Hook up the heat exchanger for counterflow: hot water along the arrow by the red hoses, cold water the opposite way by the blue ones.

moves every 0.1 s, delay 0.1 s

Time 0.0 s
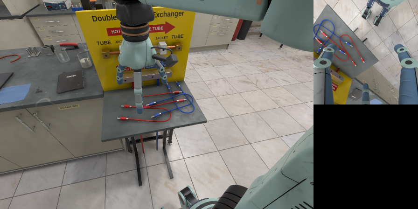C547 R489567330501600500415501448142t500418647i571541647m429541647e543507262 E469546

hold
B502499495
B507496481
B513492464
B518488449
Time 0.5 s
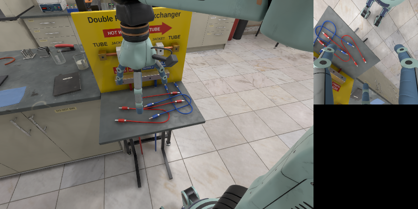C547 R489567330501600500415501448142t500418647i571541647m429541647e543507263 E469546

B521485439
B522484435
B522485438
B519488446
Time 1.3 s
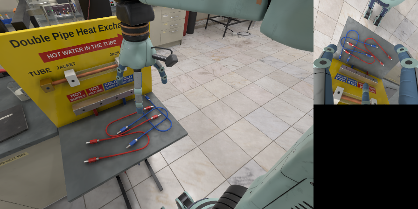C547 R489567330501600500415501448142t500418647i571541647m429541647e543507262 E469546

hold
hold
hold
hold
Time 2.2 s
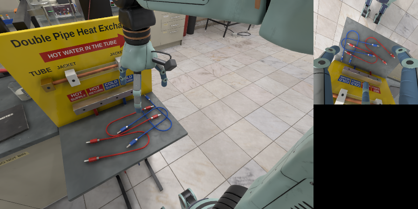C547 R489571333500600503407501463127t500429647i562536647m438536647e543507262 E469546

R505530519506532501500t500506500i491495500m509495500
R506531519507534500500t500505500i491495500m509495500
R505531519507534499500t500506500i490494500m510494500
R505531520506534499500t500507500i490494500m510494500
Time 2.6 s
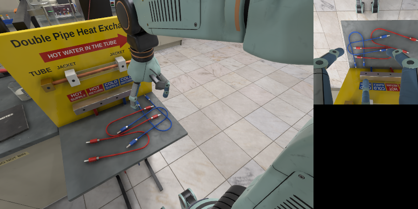C547 R492585341503599512401501511107t500436647i552530647m448530647e540507265 E469546

R505531520506534498500t500508500i490494500m510494500
R505530520506533497500t500508500i490494500m510494500
R505531520506534496500t500508500i490494500m510494500
R504532519505532496500t500508500i490494500m511494500
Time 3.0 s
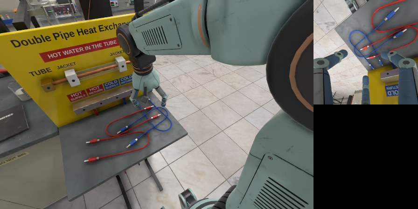C547 R494598350514598516419501558082t500446647i540523647m460523647e533510275 E469546

R503537516504528496500t500508500i489494500m511494500
R503540513503522497500t500511500i489494500m511494500
R502533508502512498500t500512500i495497500m505497500
R501523503t500512500i495497500m505497500
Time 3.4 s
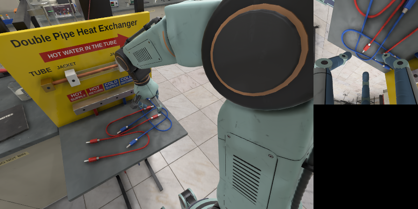C547 R496614356525596514446501584055t500457647i528516647m472516647e526514285 E469546

R500514499500501500500t500512500i497498500
R500508499t500505498i491495497m509495497
Rt500520492i473485486m527485486
R500501500t500507498i492496497m508496497
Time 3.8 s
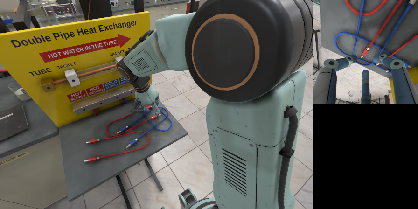C547 R496620357525596514448502585036t500470646i521512645m479512646e524515287 E469546

Rt500517494i483490491m516490491
Rt500493504i515508507m484509507
R500501500t500492504
R502507500500499500500
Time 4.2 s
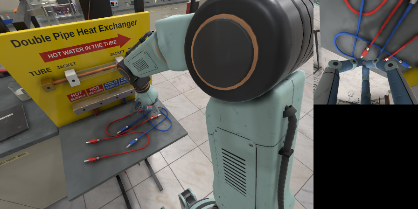C547 R496620357525596514448501585016t500480643i512507642m487507642e524515287 E469546

R504514500
R503519501i503502501
R502521500500499500500
R501518500
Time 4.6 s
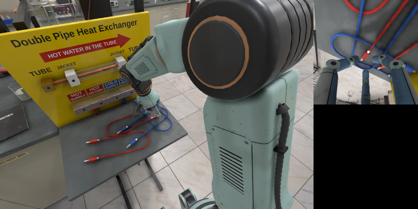C547 R497626357525596514447502585038t500473646i523513647m476514646e523517290 E469546

R500513500
R498507499
R498503498
R499502499i504501502
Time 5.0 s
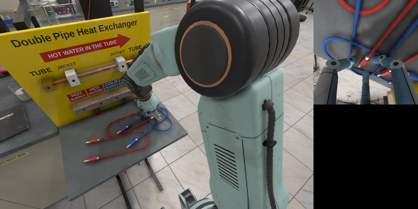C547 R497631357525596515446501584036t500473647i520513645m476514646e522518291 E469546

Ri506501502
hold
Ri508502503
Rt500505500i501498502m504498500
R500502500i500498502
R500503500t500505500i499498501m504498500
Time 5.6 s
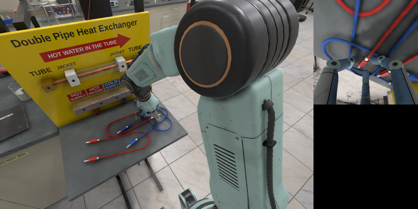C547 R496631357525596515446501584031t500476647i518512645m479513647e522518291 E469546

R501505499t500505500i499498501m504497500
R501506499t500505500i499498501m504497500
R501506500t500505500m504497500
R501507501t500499500i506501503m504498500
